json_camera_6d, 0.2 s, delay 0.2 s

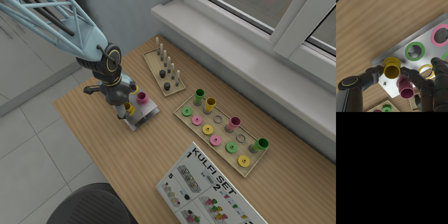R -169 -24 678, 2 42 91, -9 -90 42, 37, tips 0 -31 176, 30 100 175, 0 29 178, -30 100 175. Base. Camera 689, -2 -44 -90
{"arm": {"position": [-0.169, -0.024, 0.678], "rotation": [-0.996, 0.087, -0.023, -0.089, -0.901, 0.424], "gripper": 0.037, "thumb": [0.000, -0.031, 0.176], "index": [0.030, 0.100, 0.175], "middle": [0.000, 0.029, 0.178], "ring": [-0.030, 0.100, 0.175]}, "base": [0.000, 0.000, 0.000]}

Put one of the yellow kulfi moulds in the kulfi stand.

{"arm": {"position": [-0.163, -0.038, 0.644], "rotation": [-0.996, 0.087, -0.023, -0.089, -0.901, 0.424], "gripper": 0.055, "thumb": [0.000, -0.040, 0.176], "index": [0.030, 0.115, 0.165], "middle": [0.000, 0.038, 0.178], "ring": [-0.030, 0.115, 0.165]}, "base": [0.000, 0.000, 0.000]}
